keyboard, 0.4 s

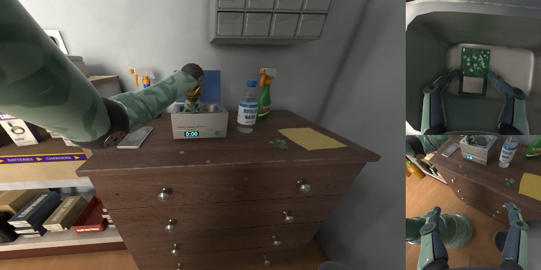R 246 -4 103, -50 64 59, 78 4 62, 83, tips 0 -50 96, 0 49 97. L -37 189 479, -4 90 43, 100 1 8, 35, tips 0 24 96, 0 -22 97. Camera 244, 0 47 88, 100 0 0

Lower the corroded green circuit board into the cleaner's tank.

L> r4 z2 index 0 -1 0
